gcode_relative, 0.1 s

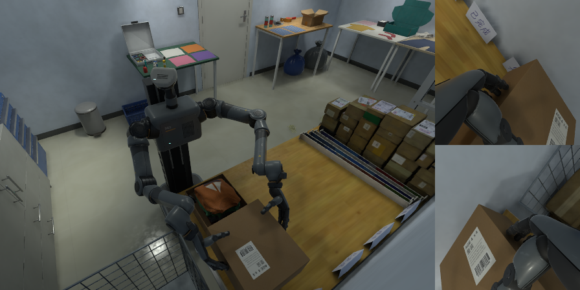R 804 -110 238, 37 89 -27, 64 -46 -61, 96, tips 17 -13 122, 29 106 123, 6 107 124, -18 107 121. L 799 128 237, 41 -87 -28, -62 -49 61, 96, tips 16 13 122, 29 -106 123, 6 -107 125, -18 -107 121. Base. Camera 1092 -308 1103, -64 37 -68, 50 87 0

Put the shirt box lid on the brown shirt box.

T1 G91 G1 X-5.5 Y0.4 Z9.1
T2 G91 G1 X-5.4 Y0.6 Z9.2
